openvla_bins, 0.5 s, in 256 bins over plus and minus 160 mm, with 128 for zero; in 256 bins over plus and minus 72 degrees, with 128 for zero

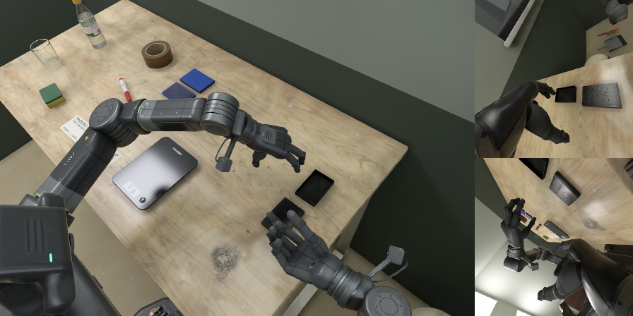R 80 114 608, -66 -75 -4, -30 21 93, 57, tips 17 -4 125, 21 95 125, 5 43 114, -11 45 115, -20 38 94. L 98 16 807, 17 45 88, -98 -5 22, 87, tips 15 4 125, 24 -98 126, 6 -98 125, -10 -40 66, -22 -39 60. Camera 799, -11 -58 -81

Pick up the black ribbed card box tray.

128 128 128 128 128 128 151 128 128 128 128 128 128 128 128 128 128 128 128 128 128 128 179 147 141 139 149 157 230 128 128 128 128 128 128 128 128 128 128 128 128 128 128 128
